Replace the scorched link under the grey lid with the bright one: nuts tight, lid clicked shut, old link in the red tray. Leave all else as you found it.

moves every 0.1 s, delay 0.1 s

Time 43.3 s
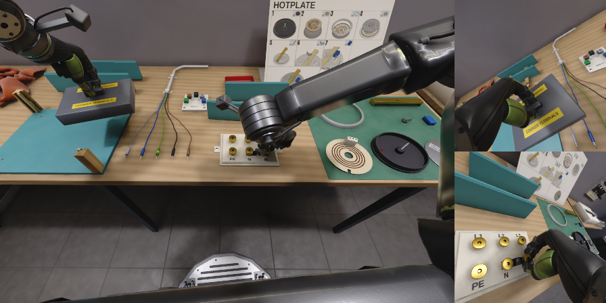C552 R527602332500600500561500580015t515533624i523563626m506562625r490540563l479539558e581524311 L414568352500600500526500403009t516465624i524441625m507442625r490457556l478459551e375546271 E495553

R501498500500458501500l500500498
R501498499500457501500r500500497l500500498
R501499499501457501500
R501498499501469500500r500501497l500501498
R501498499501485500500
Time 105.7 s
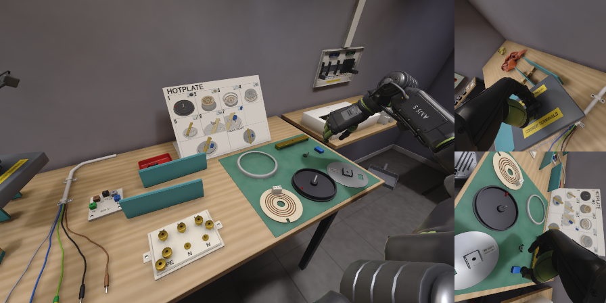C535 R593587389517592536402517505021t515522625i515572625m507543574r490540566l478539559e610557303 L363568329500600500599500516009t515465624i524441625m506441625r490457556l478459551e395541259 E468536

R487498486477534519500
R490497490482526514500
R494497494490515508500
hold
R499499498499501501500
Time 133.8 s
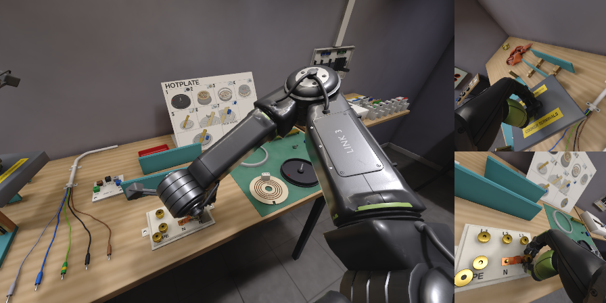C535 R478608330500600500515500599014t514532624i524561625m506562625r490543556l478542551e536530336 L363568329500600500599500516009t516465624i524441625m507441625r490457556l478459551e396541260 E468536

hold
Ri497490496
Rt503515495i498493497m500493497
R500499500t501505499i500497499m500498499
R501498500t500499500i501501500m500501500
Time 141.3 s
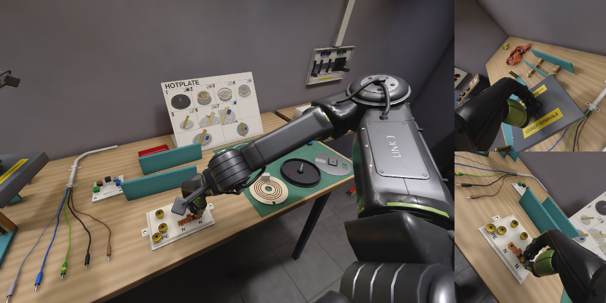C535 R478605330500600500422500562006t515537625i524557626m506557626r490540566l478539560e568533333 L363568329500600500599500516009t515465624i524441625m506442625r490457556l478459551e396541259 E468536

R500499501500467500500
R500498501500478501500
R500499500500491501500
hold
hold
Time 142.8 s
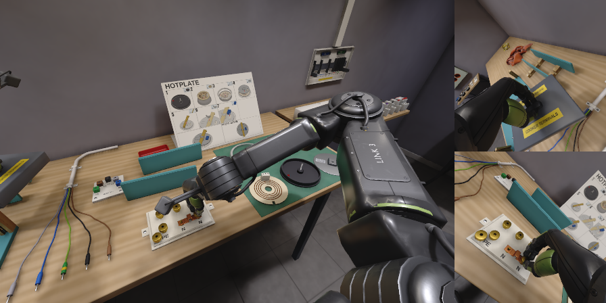C535 R477606331499600500453500588005t515536625i524557625m506556624r490540566l478539560e559541338 L363568329500600500599500516009t515465624i524441625m506442625r490457556l478459551e396541260 E468536

R500505497500561499500m500503503e433484497
R499504497500562499500t500503499m500501501e437469488
R499504497500561499500t501510497i499496499m500497499r500501498l501501498e446470483
R499504498500562500500t502518493i498492497m500493497r500500497e458483485
R499504499500561500500t502522491i498490496m500491496l501500497e472501493
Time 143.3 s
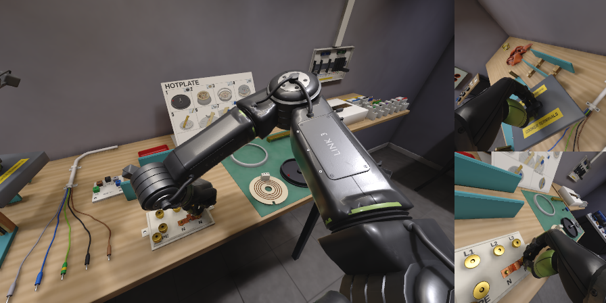C535 R477606331500600500558500582003t515538624i524556625m506556624r490540566l479539559e527530335 L363568329500600500599500515009t515465624i524441625m506442625r490457556l478459551e396541260 E468536

R500504500500561500500t503519492i498490496r500500497l501500497e483513500
R501503500500561500500t504514494i498491497m500498499r500500497e492515503
R502504499499561500500t504509497i498494498m499500500r500500497l500500498
R502504499499562500500t504506498i498496498m500501501r500500497l500500498
R502504499499561500500t503503499i498497499m500502501l500500498
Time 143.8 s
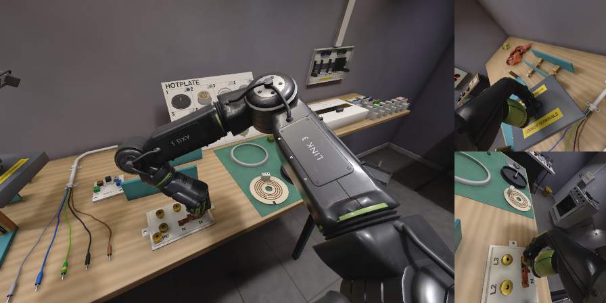C535 R477606331500600501599500484000t513541622i525557625m506551622r490540561l479540555e520533334 L363568329500600500599500515009t515465624i524441625m506442625r490457556l478459551e396541259 E468536

R501504498500561500500t503501499i498498499m500502501r500501497l500501498
R501504498500561500500t502502499i499497499
R501504498500562500500t502505499i499495499m500501501l500501499
R500501499500553500500t502511497i498493498m500498500r499502499l500501499
R499497499500530500500t504519492i497489496m500495497
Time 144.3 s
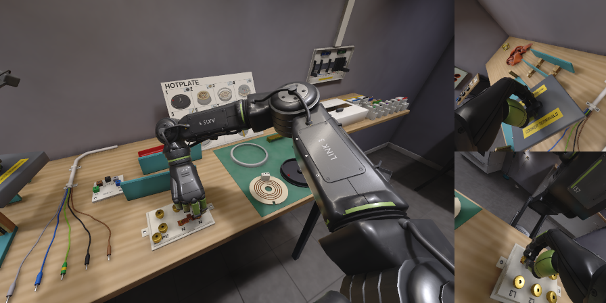C535 R478606331501600501529500404000t514540623i524557625m506552623r491541557l479540552e535537338 L363567329500600500599500516009t515465624i524441625m506442625r490457556l478459551e396541259 E468536

R499494499t503516494i498491497m500496498l500501499
Rt503510496i498493497m500499499r500501499
R498495498500491501500t502504498i498494498m500502501
R500498498500468501500t499491503i500503501m500505503r500498507l501498506
R500499498500448501500r500498507e458497495
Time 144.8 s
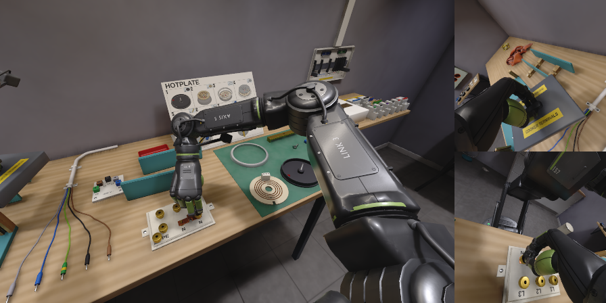C535 R478605331500600500508500400000t516545621i523554624m506553623r490543556l478542551e540537338 L363568329500600500599500516009t515465624i524441625m506442625r490457556l478459551e396541259 E468536

R499499498500440500500i501502501
R499498498500439500500m500501500e463493491
R500498498500440500500r500500502l500500502
R500498498501439500500r500500502
R500499498501440500500r500500502
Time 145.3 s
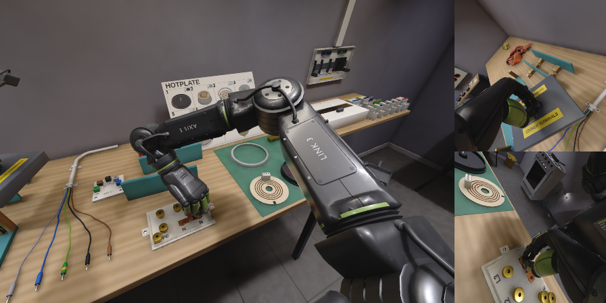C535 R478605331500600500590500457004t515537624i524557625m506557625r490541563l479540558e523534335 L363567329500600500599500515009t515465624i524441625m506442625r490457556l478459551e396541259 E468536

R501499498500439500500
R501498498500440500500r500499501l500499501
R501499498500441500500
R501499499500440501500
R502499499500440501500e532490503
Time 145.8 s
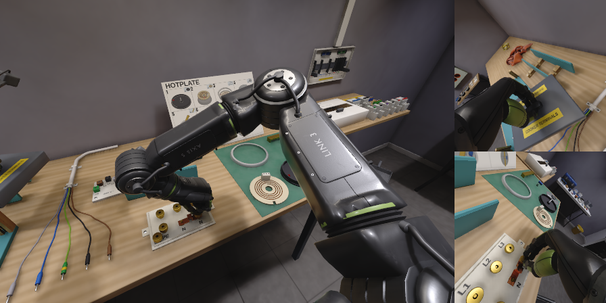C535 R477605330500600500578500562004t515537624i524557625m506557625r490540566l478539560e524529334 L363568329500600500599500516009t515465624i524441625m506442625r490457556l478459551e396541259 E468536

R502499499500440500500
R502499499500440500500
R502499499500440501500
R502499499500441501500e565508497
R502499500500445501500
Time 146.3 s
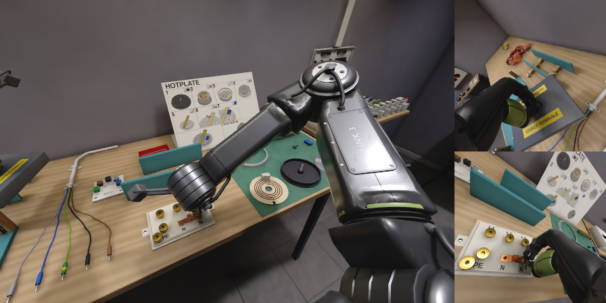C535 R478605330500600499479500598004t515537624i524557625m506557625r490540566l478539560e548528336 L363568329500600500599500515009t515465624i524441625m506442625r490457556l478459551e396541259 E468536

R502499500500449501500
R501499500500456501500
R501499501500463501500e524502491
R501499501500467500500
R500499501500472500500
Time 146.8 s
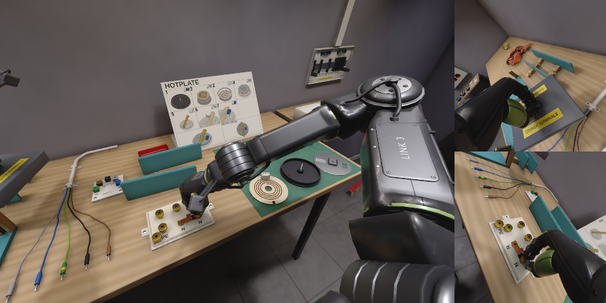C535 R478605330500600500411500545004t515537624i524557625m506557625r490540566l478539560e571532331 L363567329500600500599500516009t515465624i524441625m506442625r490457556l478459551e396541259 E468536

R499504501500484501500
R500508500500499500500e501513504
R501506498500517499500e500521507
R502506498500530499500e495525509
R502505499500536499500e486518510
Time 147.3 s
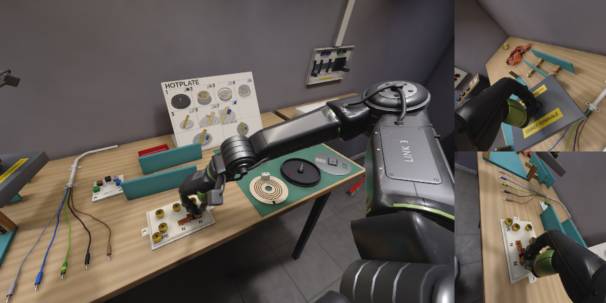C535 R478606331500600500405500531004t515537624i524555625m506557625r490540566l478539560e574536332 L363567329500600500599500515009t515465624i524441625m506442625r490457556l478459551e396541260 E468536

R501505499499542499500i500503501
R501505499499550499500i500503501
R501505499500555499500m500500501
R501505499500559498500i500504501e431493510
R500505499500561498500
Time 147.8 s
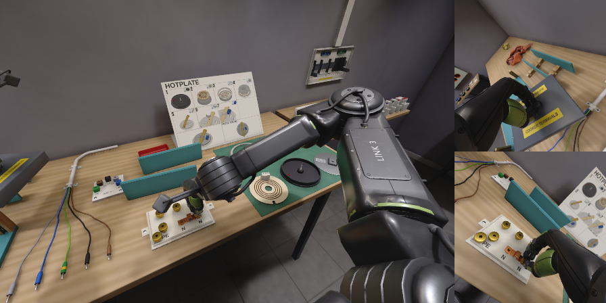C535 R477606331498600500456500590004t515537624i523555625m506557625r490540566l478539560e558538338 L363567330500600500599500515009t515465624i524441625m506442625r490457556l478459551e396541260 E468536

R500505498500561498500e433489497
R501505498500562498500i501505502e440479489
R501505498500562499500m501501502e449477484
R501505499500561499500e463492489
R501506499500561499500i501505502e471499492
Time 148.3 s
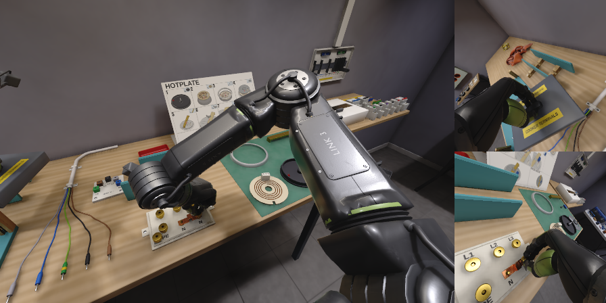C535 R477606331499600500561500579004t515537624i523556625m506557625r490540566l478539560e527529335 L363568329500600500599500516009t515465624i524441625m506442625r490457556l478459551e396541260 E468536

R500506500500562500500e480504496
R500506500500561500500e491511501
R501506500500561500500i501504501e500517506
R501507500500561500500e509516508
R501507500500562500500m500501500e518517511
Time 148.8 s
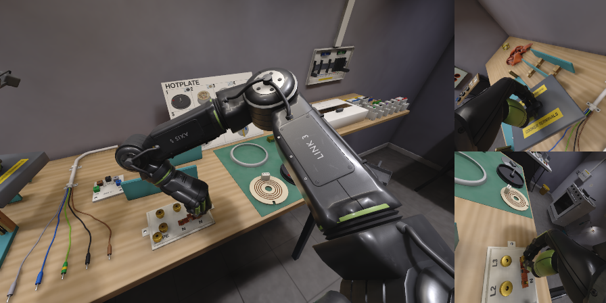C535 R477606331500600500598500480005t515537624i524557626m507557626r490540566l478539560e520531333 L363568329500600500599500516009t515465624i524441625m506442625r490457556l478459551e396541260 E468536

R501507500500562500500e528516512
R502507500500562500500m499501500e535510510
R502506499501561500500e542504507
R501504499501548499500
R500499499500524500500
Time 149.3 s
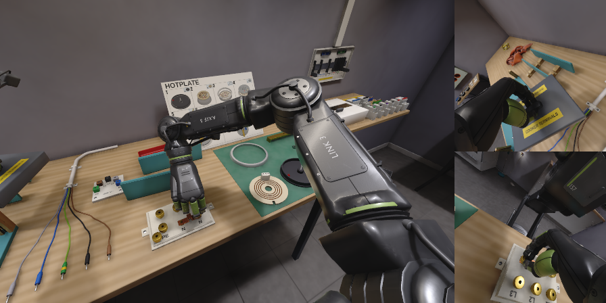C535 R478606332500600500524500403005t515537624i524557625m506557625r490540566l478539560e535534338 L363567329500600500599500516009t515465624i524441625m506442625r490457556l478459551e396541260 E468536

R500497499500507500500i500503501
R500497498i500501500
R501497498i500498499
Ri500497499m500499500
hold
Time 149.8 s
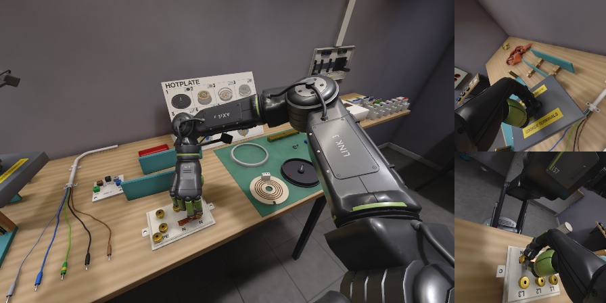C535 R478605331500600500503500400006t515537624i524559626m506557626r490540566l478539560e541534338 L363568329500600500599500515009t515465624i524441625m506442625r490457556l478459551e396541259 E468536

hold
R500499499500476500500
R499500499500451500500
R498500498500440500500
R499499498500439500500e463497492
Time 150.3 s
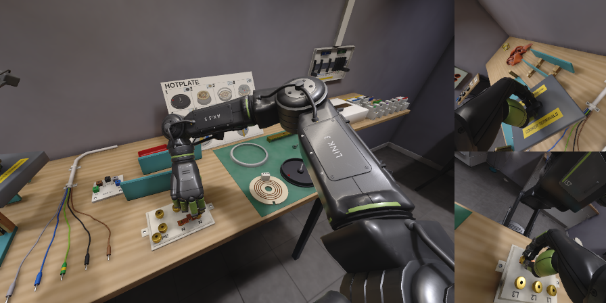C535 R478605331500600500537500407004t515537624i524557625m506556625r490540566l478539560e533535337 L363567329500600500599500516009t515465624i524441625m506442625r490457556l478459551e396541259 E468536

R500498497500439500500 Lt500481493m500510495
R500498497501439500500
R500498498500440500500e487490493
R501499499500440500500
R501499498500440500500
